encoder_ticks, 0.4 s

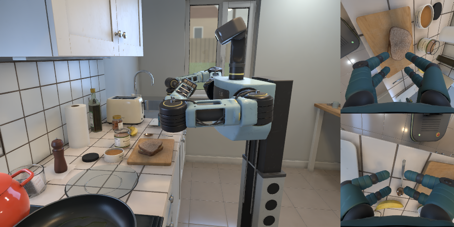R joints 65 116 -68 135 -83 82 110, 282 -419 113, 0 0 -100, 0 100 0, 24, tips 19 -20 109, 19 20 109, -19 20 109, -19 -20 109. L joints 85 1 -81 116 60 -98 -96, 344 -119 163, 44 -21 -87, 78 -38 49, 32, tips 19 24 131, 19 -24 131, -19 -24 131, -19 24 131. Torso joints 748. Base. Camera 428 892 489, -10 -96 -25, -99 11 0
2793,3370,1273,3579,1106,2981,3301,24,19,-20,109,19,20,109,-19,20,109,-19,-20,109,3020,2064,1123,3373,2728,935,956,32,19,24,131,19,-24,131,-19,-24,131,-19,24,131,748,0,0,2048

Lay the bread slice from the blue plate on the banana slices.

2793,3370,1274,3580,1106,2982,3302,24,19,-20,109,19,20,109,-19,21,109,-19,-20,109,3039,2049,1175,3334,2800,905,926,32,19,24,131,19,-24,131,-19,-24,131,-19,24,131,747,0,0,2048
